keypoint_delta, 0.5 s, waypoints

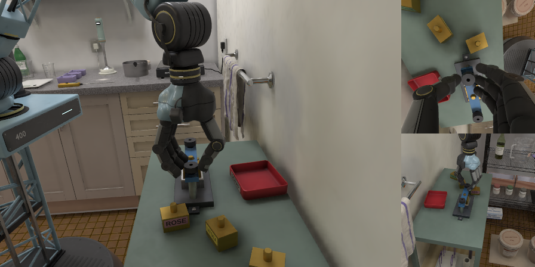R -36 294 553, 0 100 0, -98 -1 21, 30, tips 0 -28 176, 30 25 178, 0 25 178, -30 25 178. Camera 403, -2 38 92, 100 5 0

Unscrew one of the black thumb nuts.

R501500500480500504519501496t500527489i500485495m500483494r500485495
